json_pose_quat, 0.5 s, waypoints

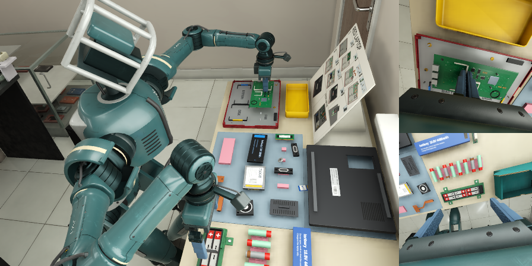R 351 -325 254, -1 0 -100, 0 -100 0, 110. L 417 475 61, -1 -1 -100, -1 -100 1, 2. Base. Camera 507 -690 866, -26 71 -66, 97 21 -15
{"right": {"position": [0.351, -0.325, 0.254], "rotation": [0.000, -1.000, 0.001, 0.004], "gripper": 0.110}, "left": {"position": [0.417, 0.475, 0.061], "rotation": [0.003, 1.000, -0.004, -0.004], "gripper": 0.002}, "base": [0.000, 0.000, 0.000]}

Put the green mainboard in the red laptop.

{"left": {"position": [0.433, 0.521, 0.040], "rotation": [0.000, 1.000, -0.003, -0.003], "gripper": 0.000}}
